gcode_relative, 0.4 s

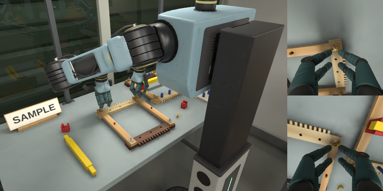R 432 -55 68, 1 1 -100, 18 -98 0, 15, tips 19 -16 131, 19 15 131, -19 16 131, -19 -15 131. L 463 149 69, 0 0 -100, 98 -20 0, 14, tips 19 15 131, 19 -15 131, -19 -15 131, -19 15 131. Base. Camera -341 589 641, 65 -57 -50, -66 -76 1

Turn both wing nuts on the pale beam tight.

T1 G91 G1 X12.0 Y-10.9 Z-4.8 A0.0 B-0.1 C50.7 S14.7
T2 G91 G1 X14.6 Y6.9 Z-4.9 A0.3 B0.2 C51.1 S13.9
